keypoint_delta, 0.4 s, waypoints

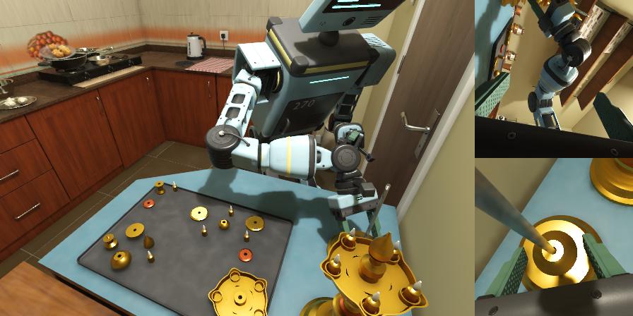R 304 507 380, 21 77 -61, -95 1 -31, 73. L 361 456 697, -56 -21 -80, 25 -96 8, 110. Base. Camera 578, -1 56 83, 100 1 0

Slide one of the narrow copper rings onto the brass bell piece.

R480465546495500492492500501 L500500500 B500500500
